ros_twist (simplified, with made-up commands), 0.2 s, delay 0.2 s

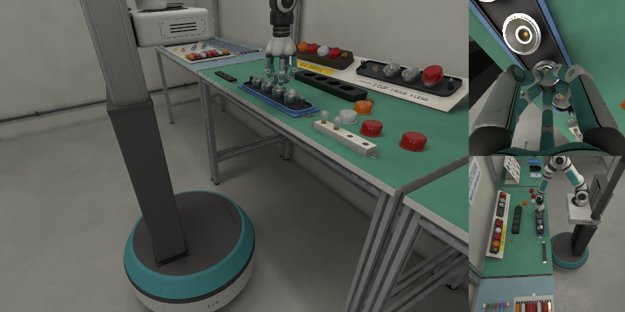R 430 -56 881, 0 0 -100, 18 -98 0, 25, tips 0 -21 146, 18 -11 146, 16 14 146, -11 18 147, -20 -2 147. Base. Camera -92 -882 1167, 31 79 -53, 92 -40 -6

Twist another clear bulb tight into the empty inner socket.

twist: {linear: {x: -0.008, y: -0.212, z: 0.021}, angular: {x: 0.00, y: -0.01, z: 0.39}}
gripper: {position: 0.045}
thumb: {thumb_x: 0.000, thumb_y: 0.000, thumb_z: 0.000}
index: {index_x: 0.000, index_y: 0.000, index_z: 0.000}
middle: {middle_x: 0.000, middle_y: 0.000, middle_z: 0.000}
ring: {ring_x: 0.000, ring_y: 0.000, ring_z: 0.000}
little: {little_x: 0.000, little_y: 0.000, little_z: 0.000}
cmd_vel: {linear: {x: 0.000, y: 0.000}, angular: {z: 0.00}}
